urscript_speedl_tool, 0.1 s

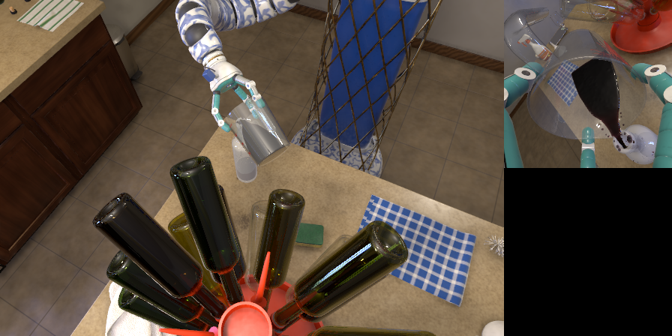R -45 730 598, 50 44 -75, -55 83 12, 111, tips 0 -63 147, 53 31 147, -57 33 147. Camera 1102, -4 86 51, 100 4 0

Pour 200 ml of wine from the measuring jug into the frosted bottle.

speedl(in_tool([0.000, 0.000, 0.000, 0.00, 0.00, 0.00]), a=5)
rq_move(83)
set_thumb([0.000, 0.000, 0.000])
set_index([0.000, 0.000, 0.000])
set_middle([0.000, 0.000, 0.000])
